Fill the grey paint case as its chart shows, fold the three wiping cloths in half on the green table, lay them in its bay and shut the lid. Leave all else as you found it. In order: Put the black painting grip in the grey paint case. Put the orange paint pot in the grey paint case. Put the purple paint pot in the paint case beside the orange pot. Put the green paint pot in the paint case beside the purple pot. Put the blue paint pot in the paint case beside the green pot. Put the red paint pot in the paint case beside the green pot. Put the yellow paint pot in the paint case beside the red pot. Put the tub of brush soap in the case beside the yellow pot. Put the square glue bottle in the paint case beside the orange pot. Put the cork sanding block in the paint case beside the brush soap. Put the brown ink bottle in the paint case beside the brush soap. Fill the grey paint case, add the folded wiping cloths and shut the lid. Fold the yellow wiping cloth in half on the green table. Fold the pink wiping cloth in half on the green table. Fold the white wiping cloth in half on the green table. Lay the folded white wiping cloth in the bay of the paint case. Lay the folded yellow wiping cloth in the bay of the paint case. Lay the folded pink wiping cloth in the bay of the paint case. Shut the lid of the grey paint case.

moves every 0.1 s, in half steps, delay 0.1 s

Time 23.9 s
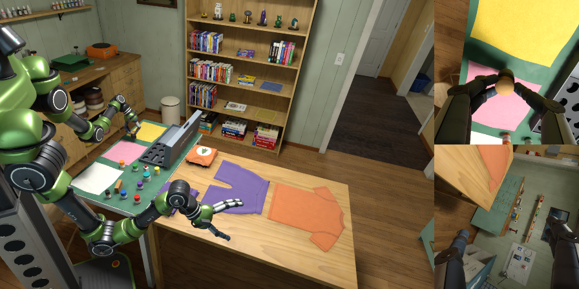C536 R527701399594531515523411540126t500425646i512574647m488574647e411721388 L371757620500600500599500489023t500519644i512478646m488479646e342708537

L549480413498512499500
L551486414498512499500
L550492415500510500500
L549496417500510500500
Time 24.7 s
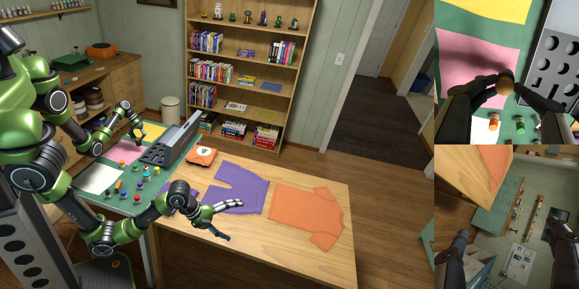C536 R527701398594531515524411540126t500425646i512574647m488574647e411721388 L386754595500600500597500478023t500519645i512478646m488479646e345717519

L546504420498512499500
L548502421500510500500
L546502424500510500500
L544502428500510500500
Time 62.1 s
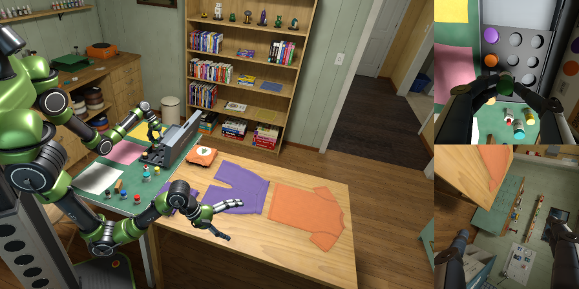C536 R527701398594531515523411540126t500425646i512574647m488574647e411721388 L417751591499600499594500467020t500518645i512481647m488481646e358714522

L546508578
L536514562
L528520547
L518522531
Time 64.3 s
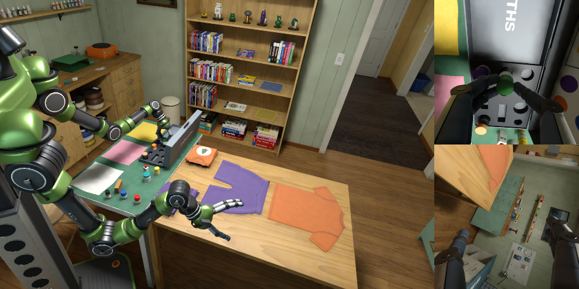C536 R527701398594531515523411540126t500425646i512574647m488574647e411721388 L427758606500600500594500467020t500518645i512481647m488481646e366702537

L498518499
L498518499
L500514500
L498514499
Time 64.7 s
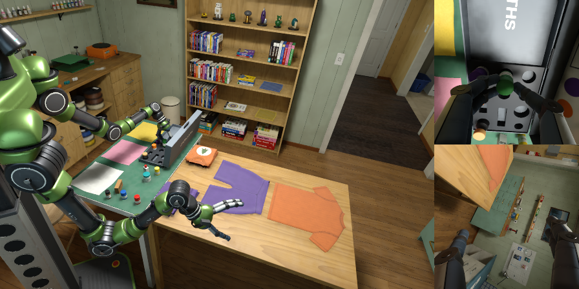C536 R527701398594531515523411540126t500425646i512574647m488574647e411721388 L427762606500600500594500467020t500518645i512481647m488481646e367702537

L499514497
L499514497
L499516497
L499516497
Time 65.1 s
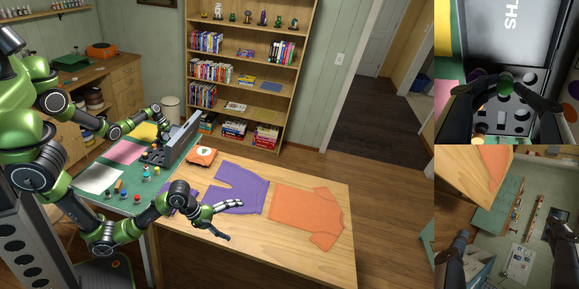C536 R527701398594531515523411540126t500425646i512574647m488574647e411721388 L427764606500600500594500467020t500518645i512481647m488481646e367702537

L499514497
L499510497
L499506497
hold
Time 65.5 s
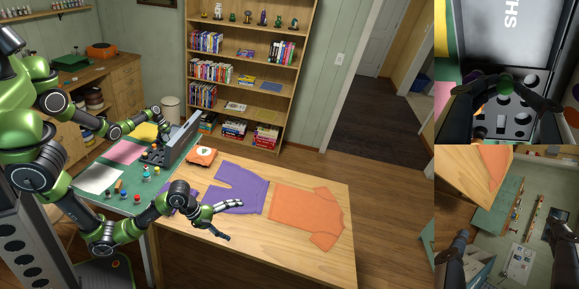C536 R527701398594531515523411540126t500425646i512574647m488574647e411721388 L427767606500600500594500467020t500518645i512481647m488481646e367702537

hold
hold
L498500499t500496499i500504499m500503499
Lt500501500i500501500m500501500
Lt500502500i500498500m500498500
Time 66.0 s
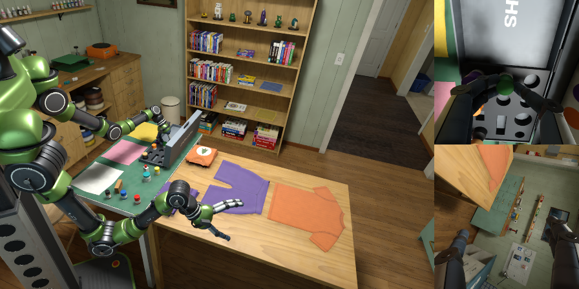C536 R527701398594531515523411540126t500425646i512574647m488574647e411721388 L427767606500600500594500467021t500519646i512480647m488481646e367702537

Lt500502500i500497500m500497500
Lt500503500i500496500m500496500
Lt500507500i500494500m500493500
Lm500496500
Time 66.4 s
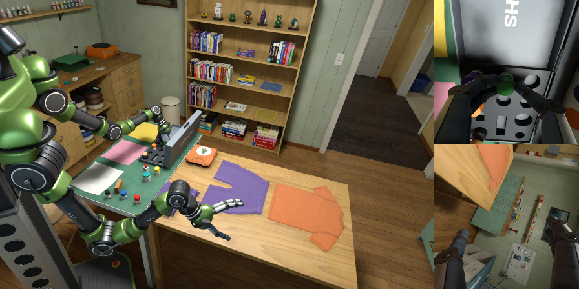C536 R527701398594531515524411540126t500425646i512574647m488574647e411721388 L427767606500600500594500467028t500522646i512477647m488478646e367701537

Li500498499
hold
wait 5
L499486497t500503499i500497500m500496500
L499476497
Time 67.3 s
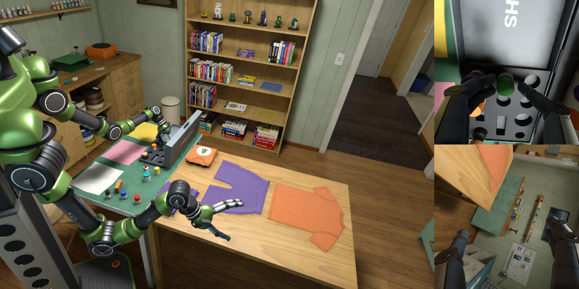C536 R527701398594531515523411540126t500425646i512574647m488574647e411721388 L427767606500600500594500467036t500528646i512474646m488475646e367701537

L496464494t500502500
L495458487
L491456473
L485458457
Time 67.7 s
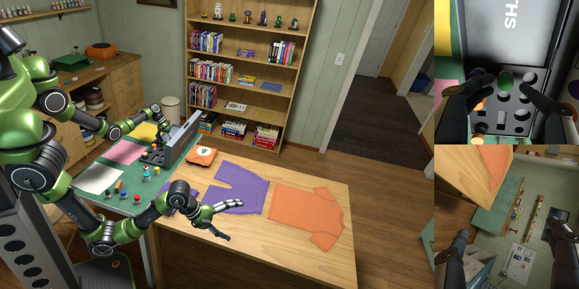C536 R527701398594531515523411540126t500425646i512574647m488574647e411721388 L427763606500600500594500467042t500530645i512471646m488471646e366702536

L478466436
L473474418
L468484402
L464492391
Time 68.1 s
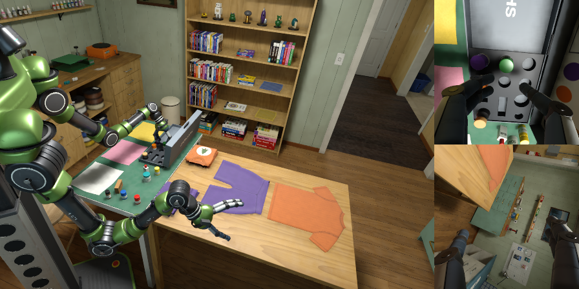C536 R527701398594531515524411540126t500425646i512574647m488574647e411721388 L424758598500600501594500467042t500530645i512471646m488471646e363708529

L462496386
L462498381
L462498381
L460500381
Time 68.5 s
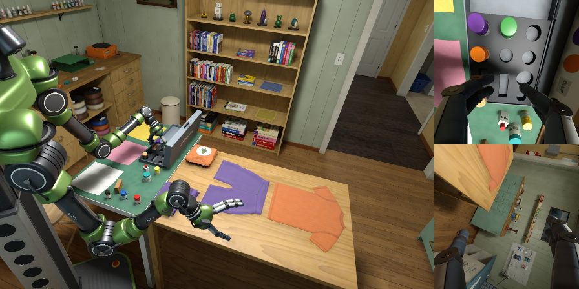C536 R527701398594531515524411540126t500425646i512574647m488574647e411721388 L420757583500600501594500467042t500530645i512471646m488471646e356717515

L460500381
L460500382
L460500382
L461498383
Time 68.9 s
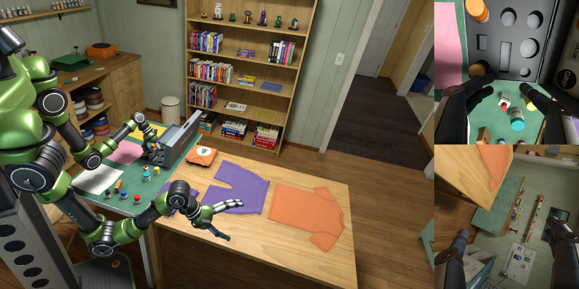C536 R527701398594531515524411539126t500425646i512574647m488574647e411721388 L414757565500600501594500467042t500530645i512471646m488471646e348723501

L462500381
L462498381
L460500382
L460500382
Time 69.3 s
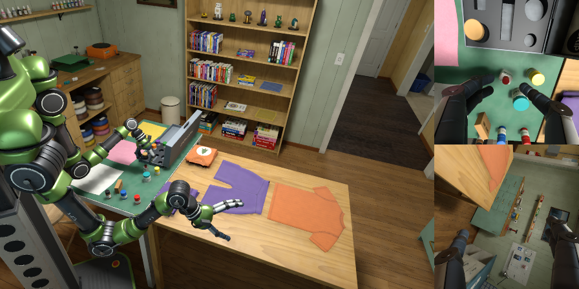C536 R527701398594531515524411539126t500425646i512574647m488574647e411721388 L408757545500600501594500467042t500530645i512471646m488471646e338725487

L460500382
L461500383
L460498382
L461498383
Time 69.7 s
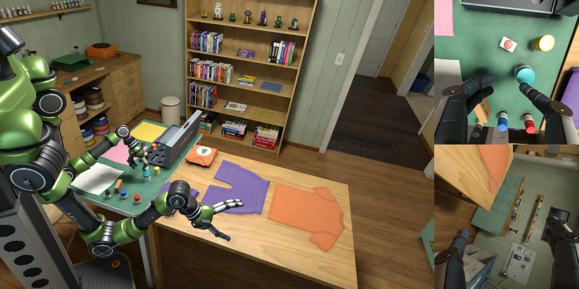C536 R527701398594531515524411539126t500425646i512574647m488574647e411720388 L402757527500600501594501467042t500530645i512471646m488471646e326724474

L460500382
L460500385
L462504390
L465506398
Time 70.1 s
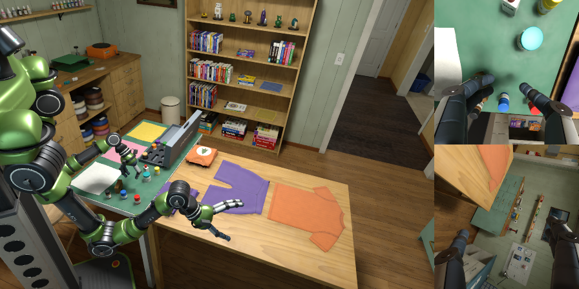C536 R527701398594531515524411539126t500425646i512574647m488574647e411720388 L396757509500600501594501467042t500530645i512471646m488471646e311720466

L470514412
L473520427
L481530448
L486534464
